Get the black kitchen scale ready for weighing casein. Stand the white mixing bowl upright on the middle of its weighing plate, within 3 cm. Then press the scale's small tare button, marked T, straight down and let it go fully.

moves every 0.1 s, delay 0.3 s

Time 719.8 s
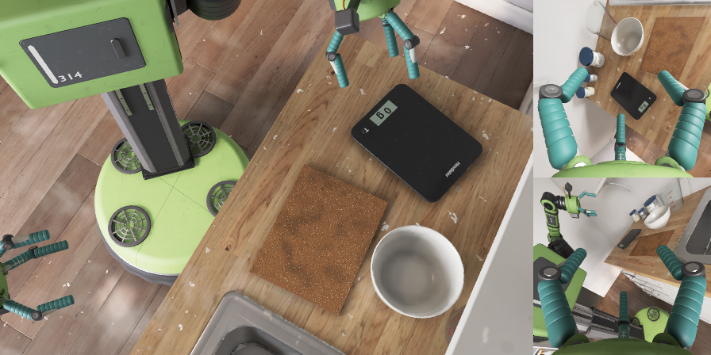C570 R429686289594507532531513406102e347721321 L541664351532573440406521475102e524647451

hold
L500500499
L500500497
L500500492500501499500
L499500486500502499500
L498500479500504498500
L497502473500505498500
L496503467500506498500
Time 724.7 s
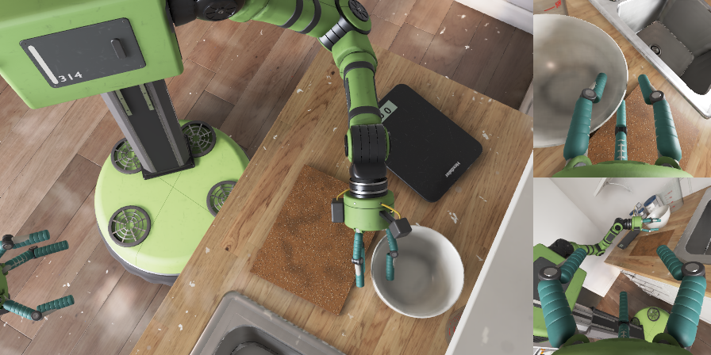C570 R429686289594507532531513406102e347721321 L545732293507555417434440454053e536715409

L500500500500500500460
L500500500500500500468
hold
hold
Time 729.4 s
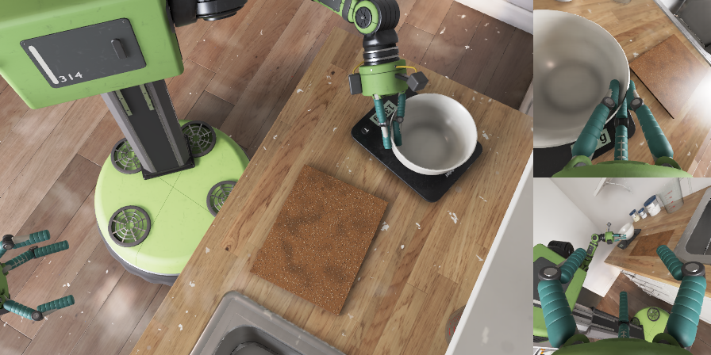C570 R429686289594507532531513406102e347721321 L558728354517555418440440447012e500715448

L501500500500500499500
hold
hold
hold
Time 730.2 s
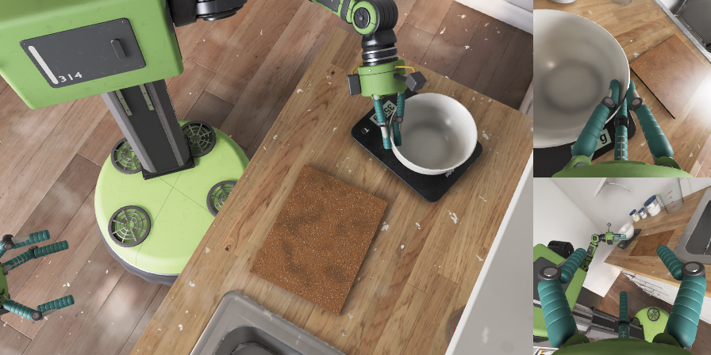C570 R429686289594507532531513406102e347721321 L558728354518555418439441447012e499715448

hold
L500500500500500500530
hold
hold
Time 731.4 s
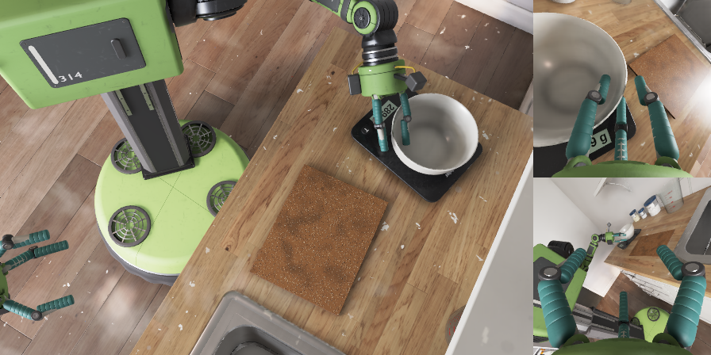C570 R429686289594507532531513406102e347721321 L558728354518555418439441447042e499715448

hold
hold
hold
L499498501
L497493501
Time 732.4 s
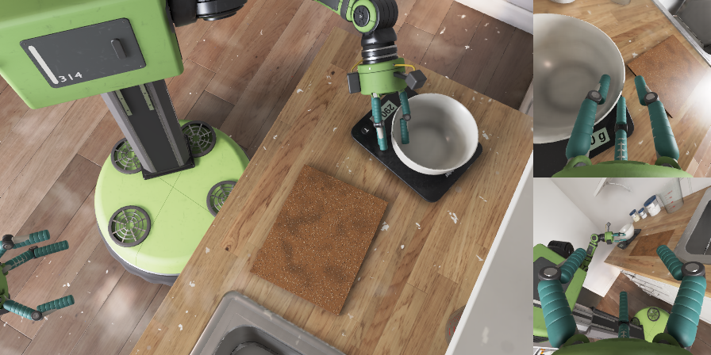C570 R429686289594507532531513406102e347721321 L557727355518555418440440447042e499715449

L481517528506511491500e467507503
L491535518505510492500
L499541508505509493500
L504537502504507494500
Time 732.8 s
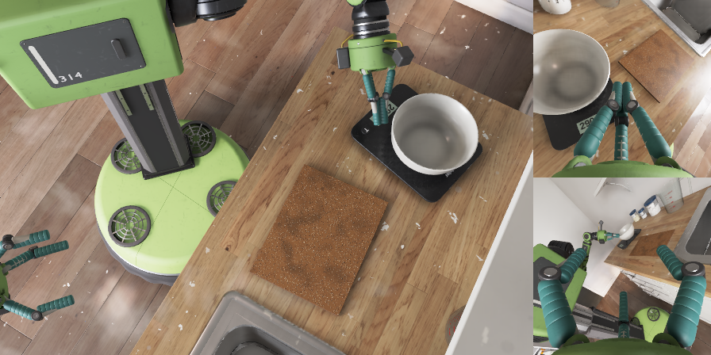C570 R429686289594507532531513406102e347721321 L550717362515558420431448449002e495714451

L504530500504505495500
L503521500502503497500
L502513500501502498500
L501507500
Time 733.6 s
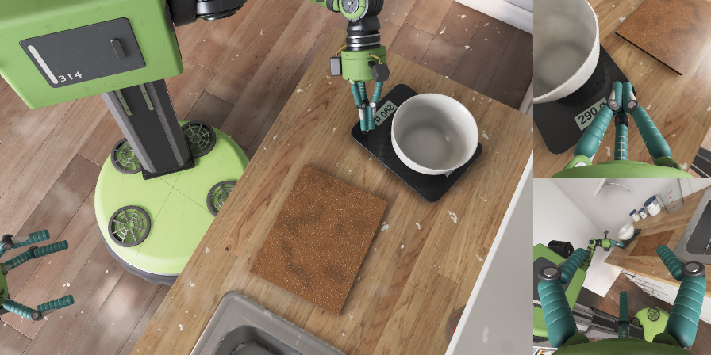C570 R429686289594507532531513406102e347721321 L549735366511562423419461456002e487718449

L500500500
L500501500
L500503500
L500506500
L500507500
L500507500
hold
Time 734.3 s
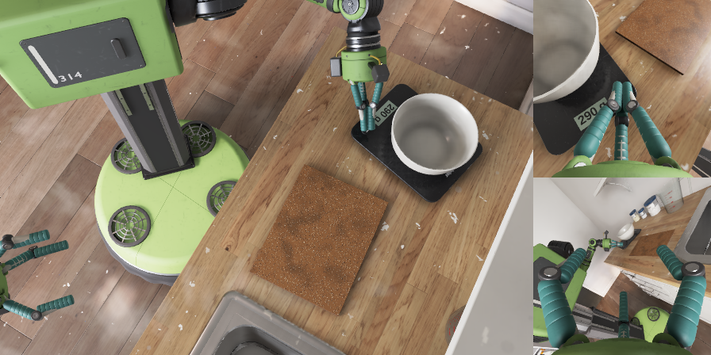C570 R429686289594507532531513406102e347721321 L549736366511562423419461456002e487718449

hold
L500501500
hold
hold
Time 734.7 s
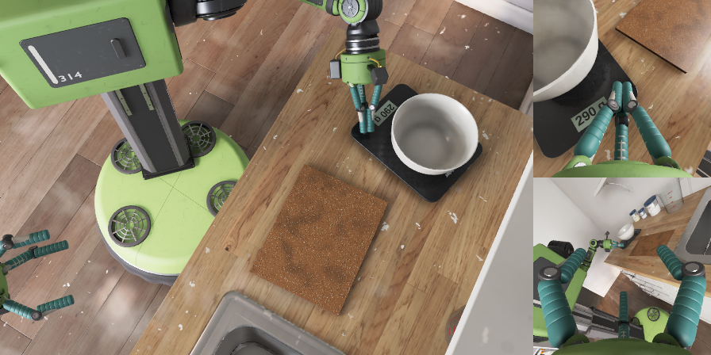C570 R429686289594507532531513406102e347721321 L549738366511562423419460456002e486718449

L500497500
L500492500
L500482500
L500472501500500500526
L499463503
L499458505500500500540
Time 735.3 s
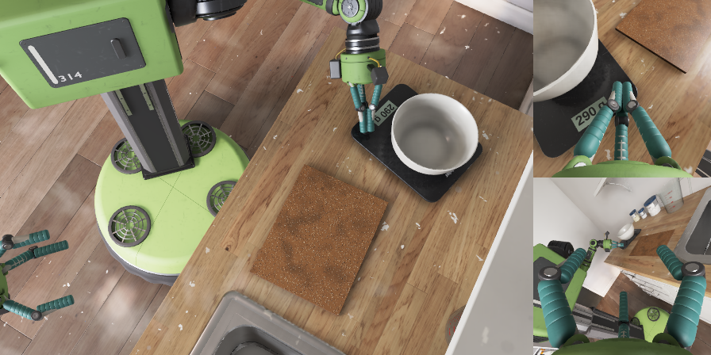C570 R429686289594507532531513406102e347721321 L549737366511563423419461456002e486718449

L498459507500500500540e514493503
L498463507500500500540e513500497
L498470508500500500538e510502496
L498476507500500500524
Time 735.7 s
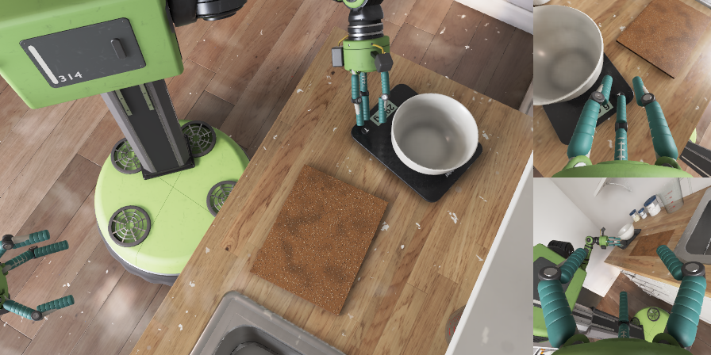C570 R429686289594507532531513406102e347721321 L549726367512563423419461456045e490715451

L498484506
L499490504
L499495502
L500497500
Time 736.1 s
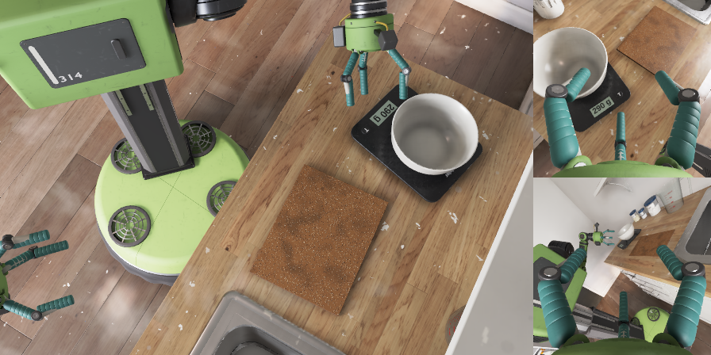C570 R429686289594507532531513406102e347722321 L548714370512563423419461456102e494714451

hold
hold
hold
hold
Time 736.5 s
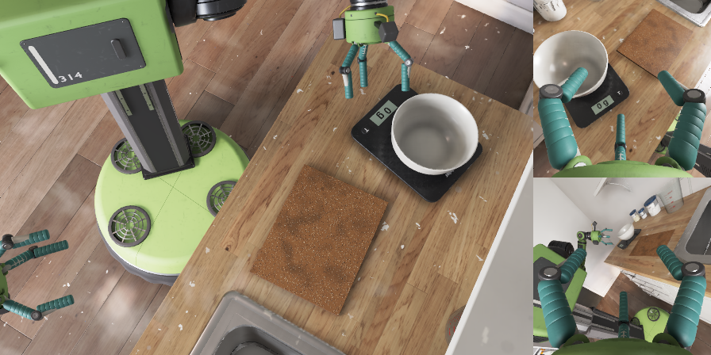C570 R429686289594507532531513406102e347722321 L547712371512563423419461456102e495713452

hold
hold
hold
hold
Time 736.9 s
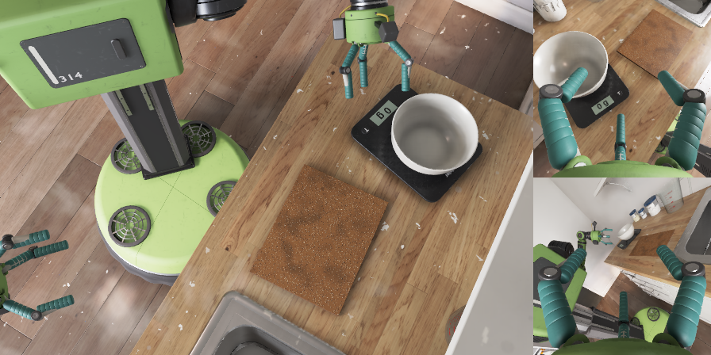C570 R429686289594507532531513406102e347722321 L547712371512563423419461456102e495713452

hold
hold
hold
hold
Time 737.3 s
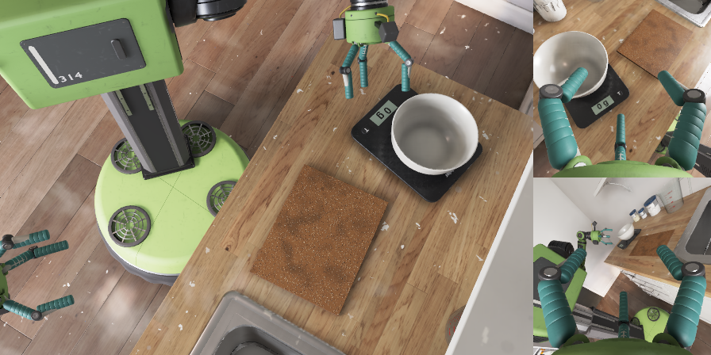C570 R429686289594507532531513406102e347722321 L547712371512563423419461456102e495713452

done
